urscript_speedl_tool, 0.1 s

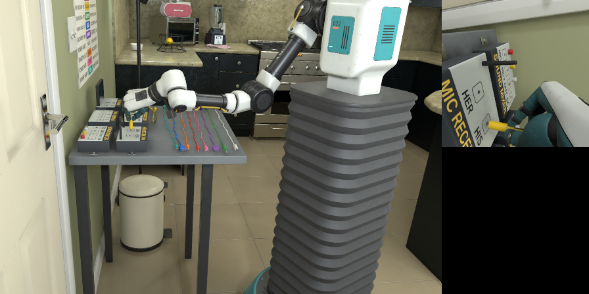R -292 399 1343, -33 72 61, -91 -7 -41, 0, tips 15 37 125, 17 52 126, 6 45 63, -10 41 57, -22 41 51. Base. Camera 1338, 2 34 94, 100 -6 0

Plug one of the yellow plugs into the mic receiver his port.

speedl(in_tool([0.013, -0.006, 0.003, 0.00, 0.00, 0.00]), a=5)
rq_move(255)
set_thumb([0.000, 0.000, 0.000])
set_index([0.000, 0.000, 0.000])
set_middle([0.000, 0.000, 0.000])
set_ring([0.000, 0.000, 0.000])
set_little([0.000, 0.000, 0.000])
set_base([0.000, 0.000, 0.00])
